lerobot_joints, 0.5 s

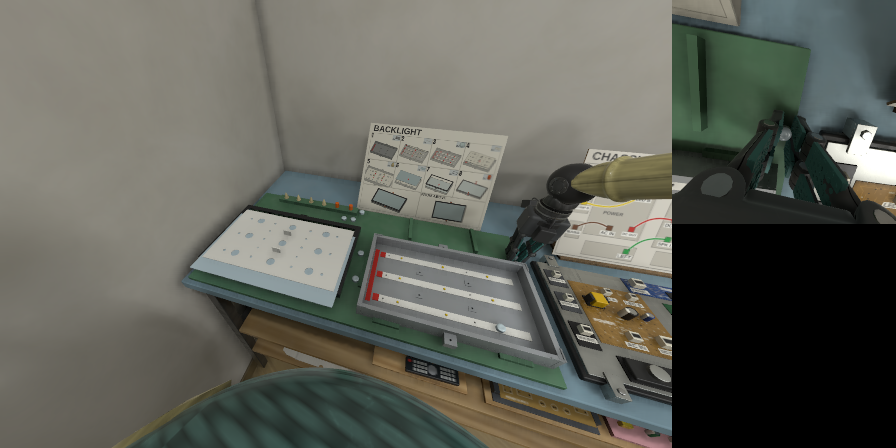R joints 136 26 29 104 -50 -53 35, 740 -196 31, -1 0 -100, 10 -99 0, 13. Torso joints 486. Base. Head 30 42. Camera 123 41 521, 64 37 -67, 50 -87 0
{"j1.pos": 136.0, "j2.pos": 26.3, "j3.pos": 28.6, "j4.pos": 104.2, "j5.pos": -49.7, "j6.pos": -53.2, "j7.pos": 35.0, "grip.pos": 12, "t1.pos": 486.1, "forward.pos": 0.0, "left.pos": 0.0, "turn_left.pos": 0.0, "pan.pos": 29.9, "tilt.pos": 42.0}

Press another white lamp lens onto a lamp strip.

{"j1.pos": 137.0, "j2.pos": 27.2, "j3.pos": 29.8, "j4.pos": 103.8, "j5.pos": -48.9, "j6.pos": -55.9, "j7.pos": 34.4, "grip.pos": 7, "t1.pos": 485.6, "forward.pos": 0.0, "left.pos": 0.0, "turn_left.pos": 0.0, "pan.pos": 29.9, "tilt.pos": 42.0}
